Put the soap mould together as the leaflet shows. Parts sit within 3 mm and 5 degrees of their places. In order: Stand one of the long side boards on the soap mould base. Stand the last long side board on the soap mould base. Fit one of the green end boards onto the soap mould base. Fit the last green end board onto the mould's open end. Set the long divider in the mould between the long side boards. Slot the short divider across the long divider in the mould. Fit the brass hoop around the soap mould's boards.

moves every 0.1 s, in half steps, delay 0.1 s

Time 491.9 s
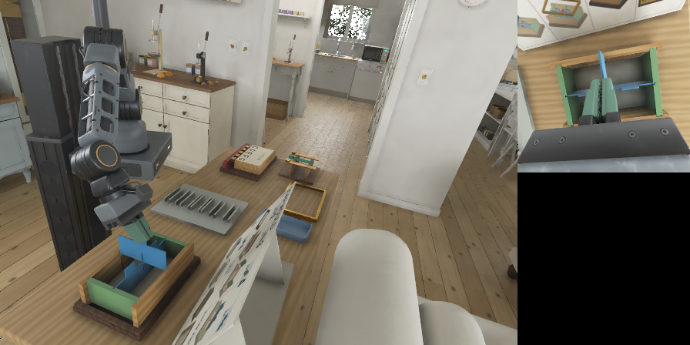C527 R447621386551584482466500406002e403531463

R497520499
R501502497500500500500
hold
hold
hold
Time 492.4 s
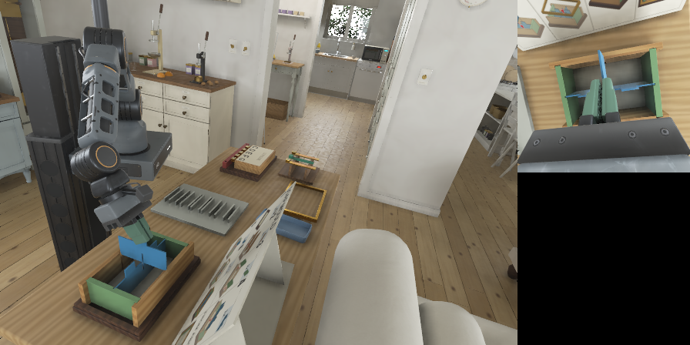C527 R447621386551584482466501406002e403531463

R500498500
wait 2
R497496499
R497494497502500499500
R496492495503500501500
R497500497
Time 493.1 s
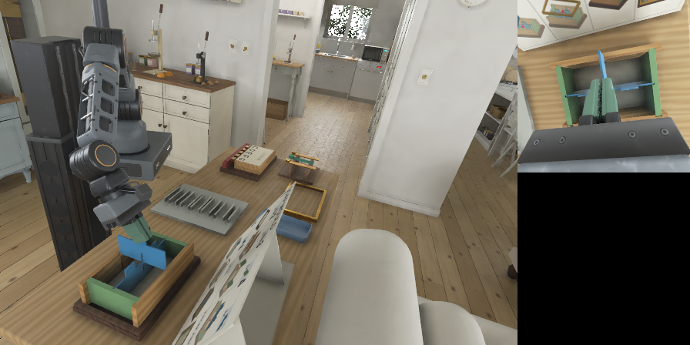C527 R447620386552584482466501406002e402531463

R499506498
R500508500
R502504504
R502504505
R503504507
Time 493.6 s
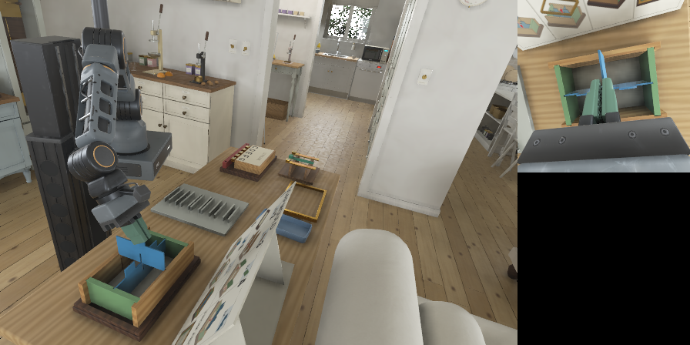C527 R446621385551584482465501406002e402531463

R503504507
R503504507
R502504504
R499502498502498499500
R497504497
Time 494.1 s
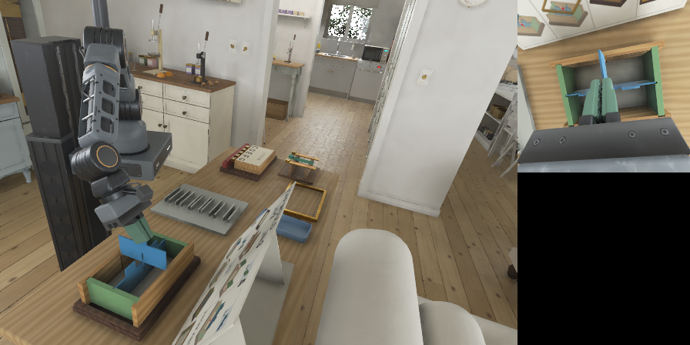C527 R447622387551584482465501406002e403531463

R496504495
R498502496
R502504499
R504506500
R505506502
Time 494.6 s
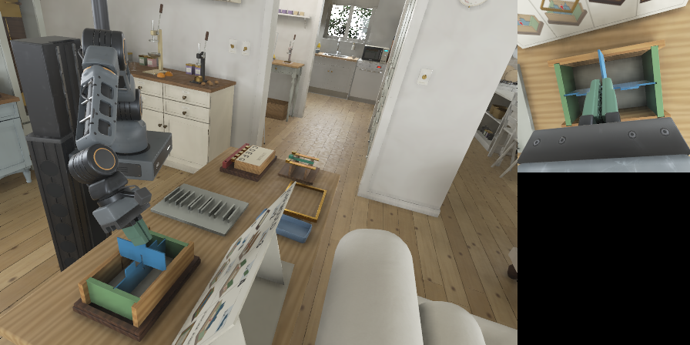C527 R446623386551584484466502406002e403532462

R504506500
R502508499
R500510500
R500508500
R499508498
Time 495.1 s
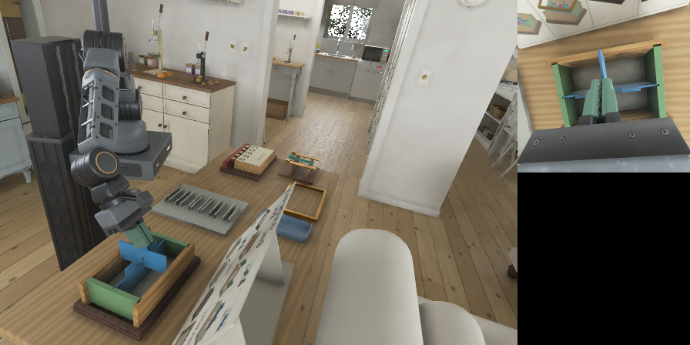C527 R447625386551584483466502406002e403533461

R501510497
R502510499
R502510499
R500508500
R498504501
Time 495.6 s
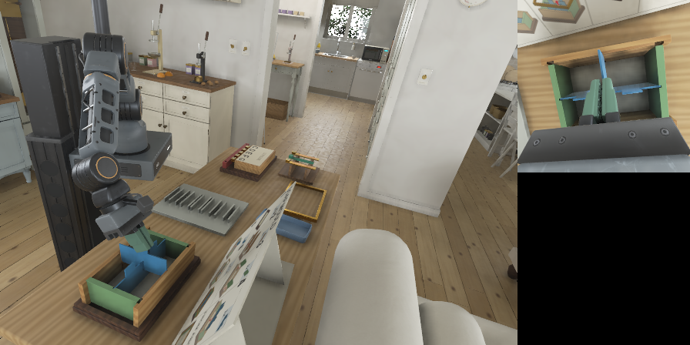C527 R447627386551584483466502406002e403535460

R496502502
R496502502
R496502502
R496502502
hold
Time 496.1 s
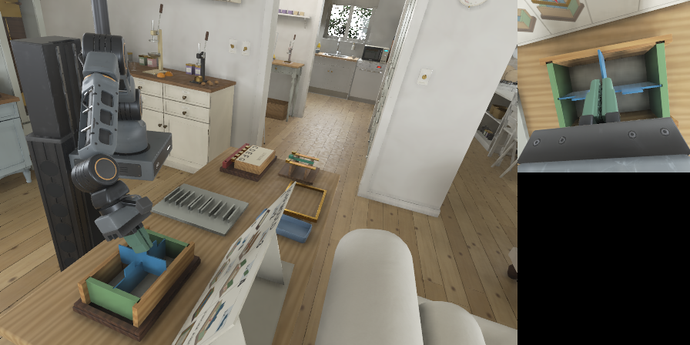C527 R447628386552584483466502406002e403535460

R500504500
R504504500
hold
R506504499
R508506499
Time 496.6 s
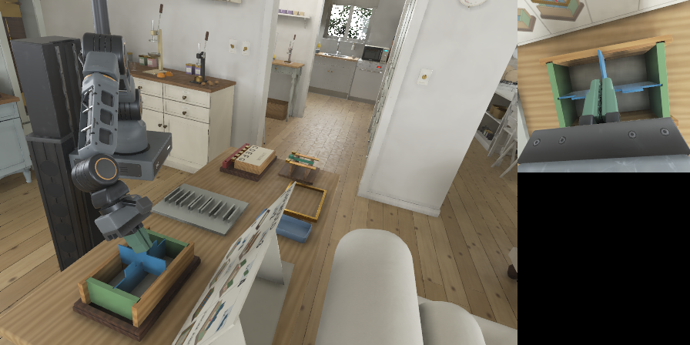C527 R447628386551584483466502406002e403535460

R505506498
R501506497
R498506496
R497508497
hold
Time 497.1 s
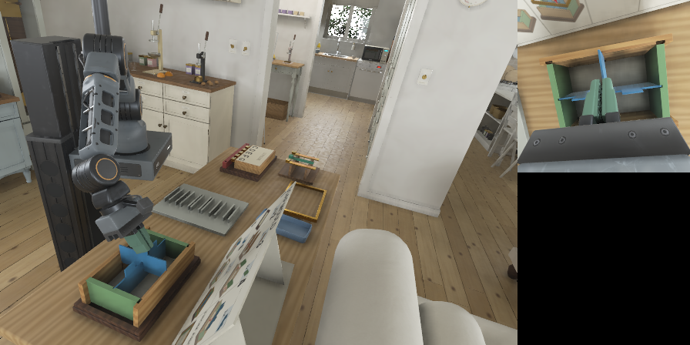C527 R447628386551584484466502406002e403535460

R500510500498500501500
R501510502
R502512504
R502516504
R500520500
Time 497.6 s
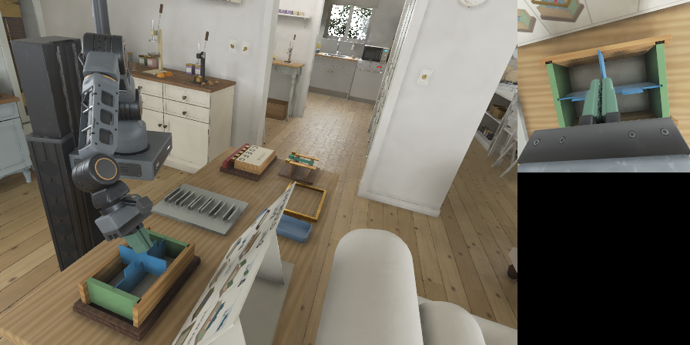C527 R447628386552584482466501406002e403534460

R500524500
R502502499500500500500
hold
hold
R500498500500500500500
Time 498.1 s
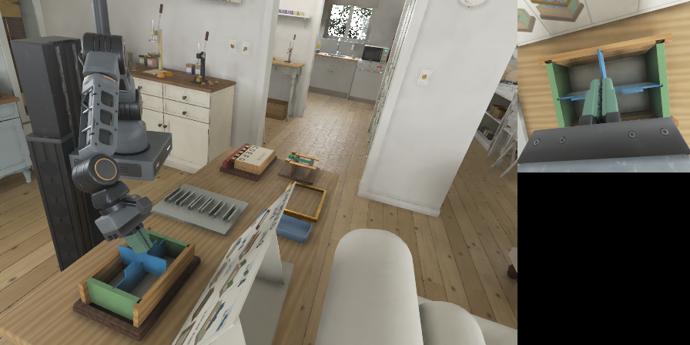C527 R447628386552584482466501406002e403535460

hold
hold
R500498500501500502500
R496498502502500505500
R495498502503500507500
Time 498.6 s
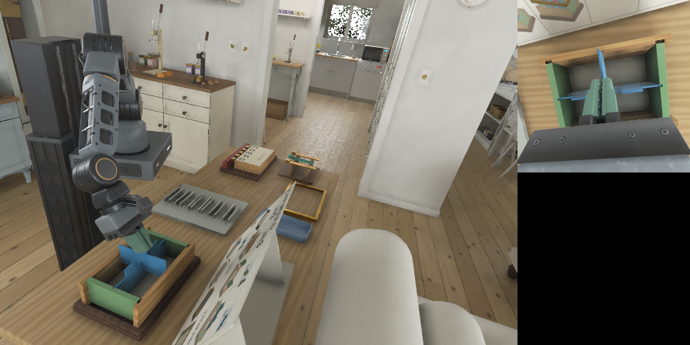C527 R447628386551584483466501406002e403534460

R496502502
R500506500
R502504499
R504502500
R504502500
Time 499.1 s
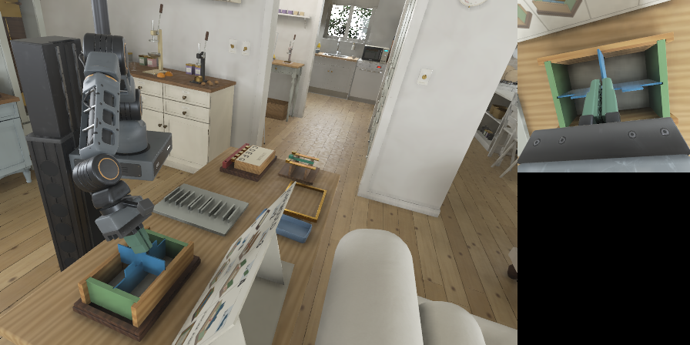C527 R446628386549586484466502406002e404535460

R504502498
R504502498
hold
hold
R500500500
R497500499
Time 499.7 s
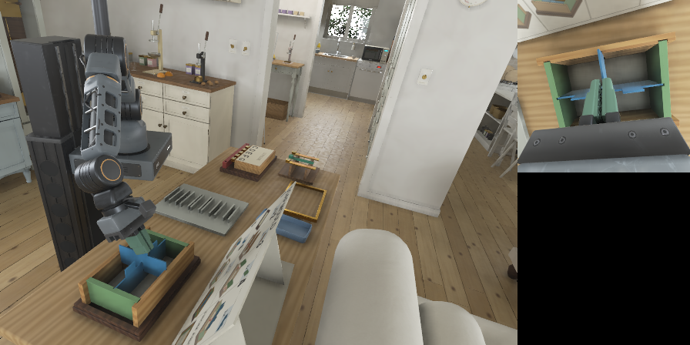C527 R447629386548586484466502406002e404535460

R496500500
R494502501
R496502502
R499502503
R502500504
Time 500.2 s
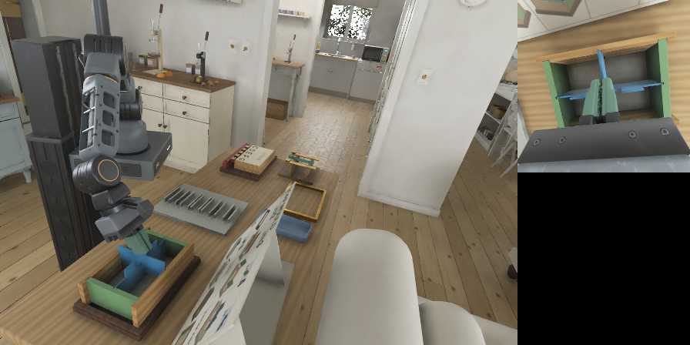C527 R446629386549586484466502406002e404535460

R504500505
R505502502501500502500
R502504499
R499504498
R498502495
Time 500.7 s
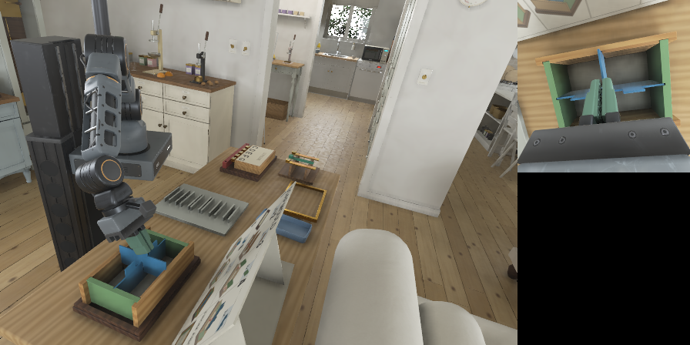C527 R447630387548586484466501406002e404535460

R498502495
R499506498
R501508502
R501510502
R501510502
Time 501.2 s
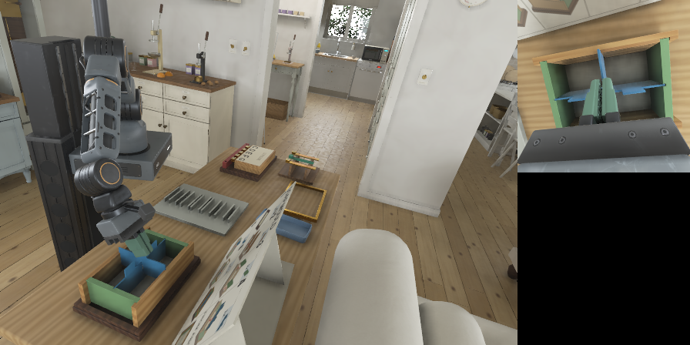C527 R446631386548586484466502406002e404536459

R500510500
R500510500
R500510500
R500510500
R500510500
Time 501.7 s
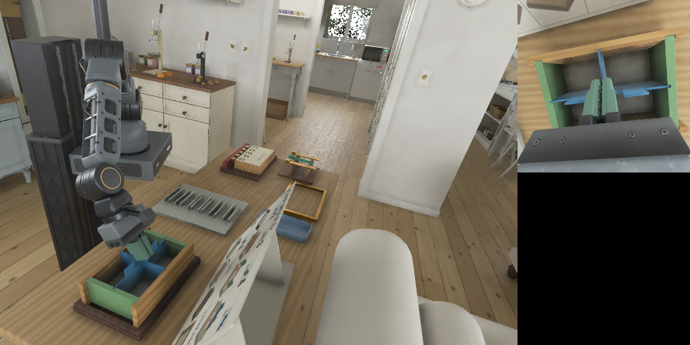C527 R446634386548586484466502406002e405538458

R500510500
R500510500
R500512500
hold
hold
R502500499
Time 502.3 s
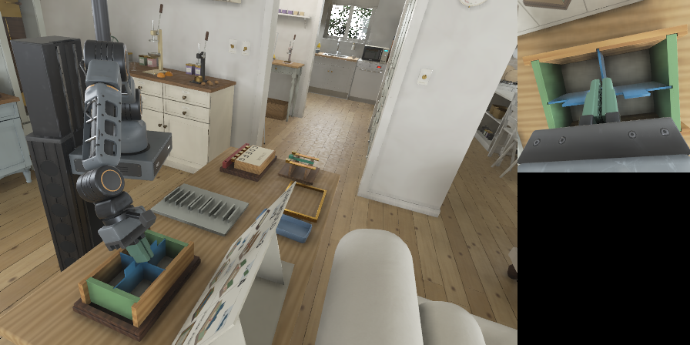C527 R447635386548586484466501406002e405538457

hold
hold
hold
R499502498500500500514
hold
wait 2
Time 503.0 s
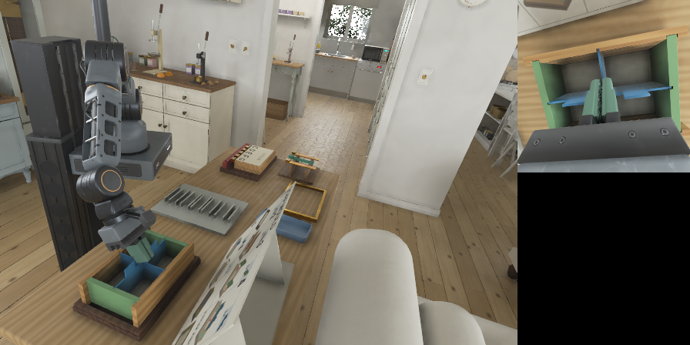C527 R447635386548586484466502406002e405538457

hold
hold
R501498502
R499492503
R500480504
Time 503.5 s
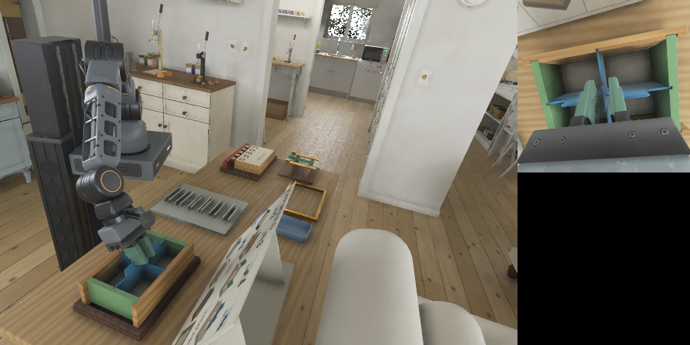C527 R447635386548586484466502406016e405538457

R502460504
R505444506500498500500
R520452526501492502500
R540470550502486504510
R559490574501478508500
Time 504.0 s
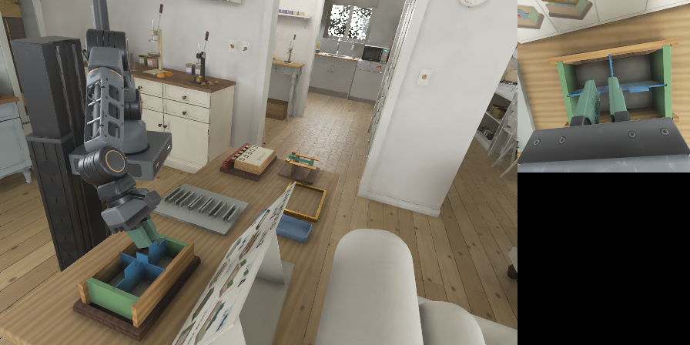C527 R450624390548587486470502405016e404532462

R571502591502472510500
R577510599502468510500
R577514599503466512500
R577514599501464513500
R577514599499462513500
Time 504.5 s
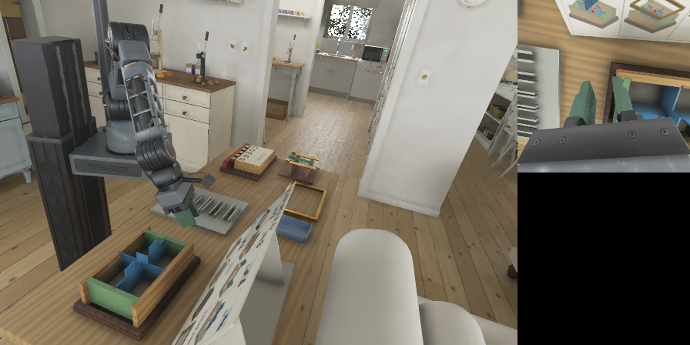C527 R470626416540591501498502400026e414527472

R575514600499460513500
R575512600499458513500
R574512598497458512500
R574514598497458512500
R576512597495458513500
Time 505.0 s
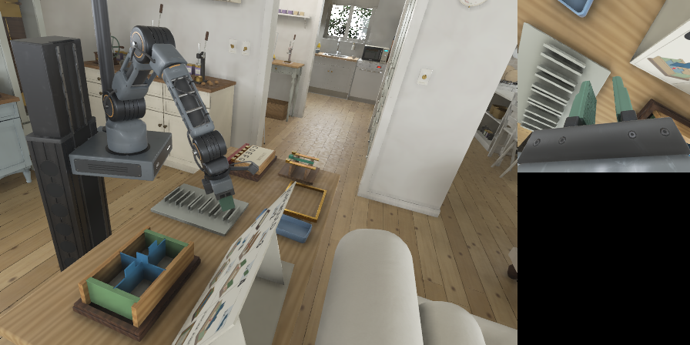C527 R490630443526596512536502407026e427528481

R576512597493458514500
R576512597492458512500
R574512596493458510500
R575512596492460508500
R575512596491462509500
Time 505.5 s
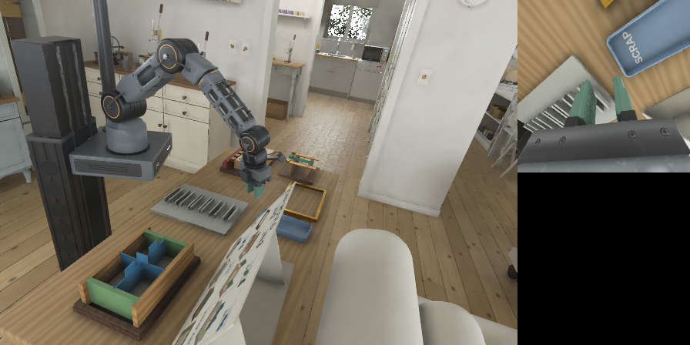C527 R511633469509599512570502429026e442534492

R575512596490464507500
R575512596492466506500
R575514594492468506500
R573518590491472504500
R560520576494478501500
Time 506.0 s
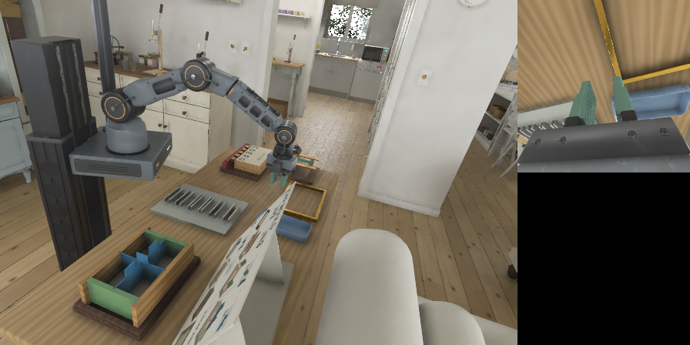C527 R532637495499600504589503455026e456548505

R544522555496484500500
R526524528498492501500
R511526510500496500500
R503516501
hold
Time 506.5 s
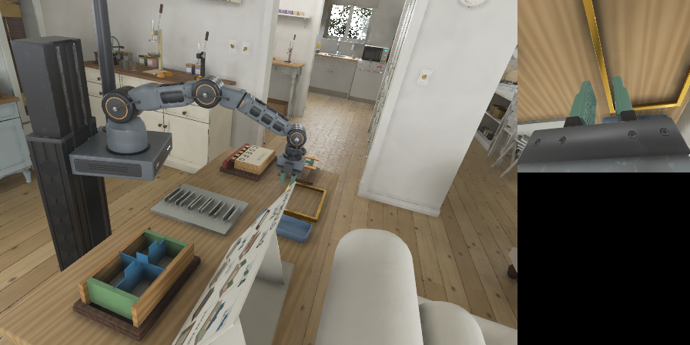C527 R541643506498600501594503465026e463563512

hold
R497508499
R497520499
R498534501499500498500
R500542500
